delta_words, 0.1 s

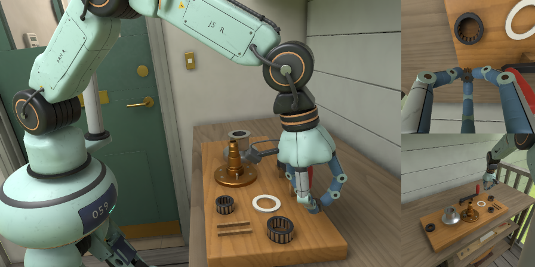R 179 298 389, 18 98 -7, 57 -4 82, 18, tips 0 -18 145, 14 8 144, -14 8 144. Camera 414, -4 34 94, 99 11 0

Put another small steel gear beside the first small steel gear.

R left 15 up 34 away 26 tipnear 3 ccw 6 tipright 5 close 15t500512494i484491491m516491490
